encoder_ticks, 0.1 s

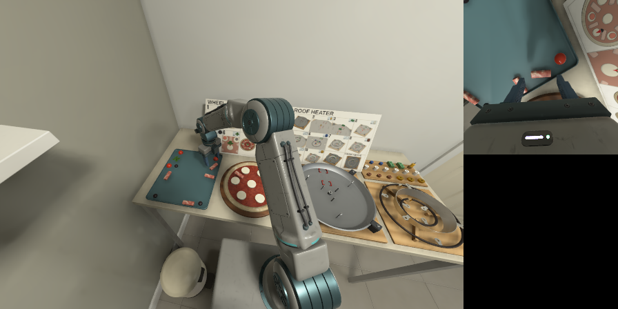R joints -23 42 20 87 -17 54 -10, 526 336 66, -1 -1 -100, 85 -53 0, 65. Torso joints 541. Base. Head 8 46. Camera 3 162 673, 68 9 -72, 13 -99 0
1788,2529,2272,3038,1860,2666,1931,65,541,0,0,2048,2135,2576

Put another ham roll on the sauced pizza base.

1800,2532,2289,3039,1846,2666,1937,65,541,0,0,2048,2135,2576
